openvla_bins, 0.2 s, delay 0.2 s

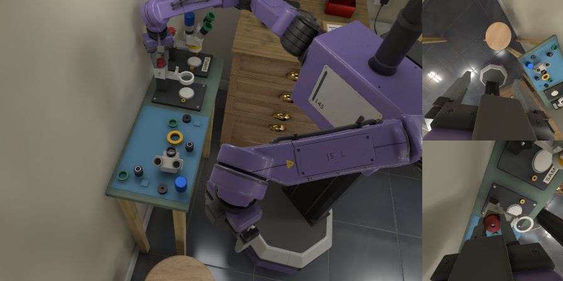R -189 -293 1201, -6 55 83, 92 -29 26, 33. L 31 158 627, -6 55 83, -53 -72 44, 94. Camera 1012, 6 -55 -83

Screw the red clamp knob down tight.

127 128 128 129 119 113 116 128 128 128 128 128 128 255
